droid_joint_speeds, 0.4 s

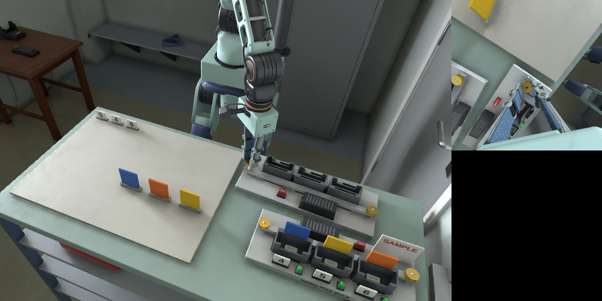R joints 1 28 30 115 -20 43 -94, 428 174 966, 0 0 -100, -71 -71 0, 25. Torso joints 405. Base. Camera 1070 284 1616, -69 -20 -70, -32 95 5

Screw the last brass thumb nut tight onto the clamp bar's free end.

[-0.02, 0.04, -0.03, 0.02, -0.04, -0.06, 0.03, 1.00, 0.000, 0.000, 0.000, 0.000]
